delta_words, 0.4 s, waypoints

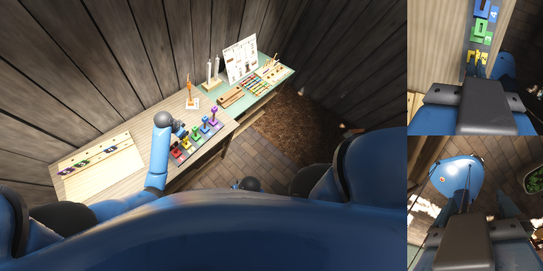R 186 793 82, 0 100 1, 99 0 14, 94. L -111 666 373, 23 94 24, 71 1 -71, 4. Base. Camera 1648, 0 88 48, 100 0 0

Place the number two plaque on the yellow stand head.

R up 1 L down 4 tipaway 0 close 4 B500500500
